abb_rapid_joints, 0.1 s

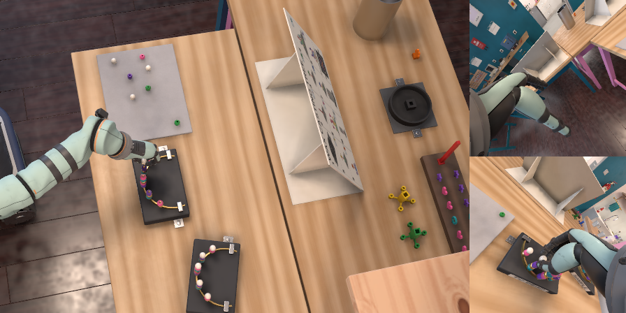R joints 56 104 -40 106 96 -71 69, 535 -463 103, 1 0 -100, 95 -33 1, 7, tips 13 28 104, 20 48 105, 5 48 105. L joints 108 75 -45 104 131 -128 98, 513 225 315, 0 0 -100, -100 0 0, 81, tips 13 10 103, 18 -89 104, 3 -90 105. Torso joints 161. Base. Camera 340 -1145 1874, 21 32 -92, 93 -34 9
T_ROB_R: MoveAbsJ [56.1,103.7,-40.0,105.7,96.3,-71.1,68.7], vmax, fine, tool0;
T_ROB_R: g_MoveTo 7.2;
T_ROB_R: Set_thumb [12.7,28.3,104.3];
T_ROB_R: Set_index [19.8,48.1,105.2];
T_ROB_R: Set_middle [4.7,48.3,105.0];
T_ROB_L: MoveAbsJ [108.4,75.3,-45.0,104.1,131.1,-127.8,98.4], vmax, fine, tool0;
T_ROB_L: g_MoveTo 80.6;
T_ROB_L: Set_thumb [12.8,10.3,103.3];
T_ROB_L: Set_index [17.8,-89.0,104.3];
T_ROB_L: Set_middle [3.4,-89.5,105.2];
Set_torso [161.3];
Set_base [0.0,0.0,0.0];

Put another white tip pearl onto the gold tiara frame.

T_ROB_R: MoveAbsJ [54.8,104.5,-40.4,105.5,96.0,-69.0,67.5], vmax, fine, tool0;
T_ROB_R: g_MoveTo 0.0;
T_ROB_R: Set_thumb [12.9,37.4,101.3];
T_ROB_R: Set_index [18.8,43.4,103.8];
T_ROB_R: Set_middle [5.4,44.3,103.9];
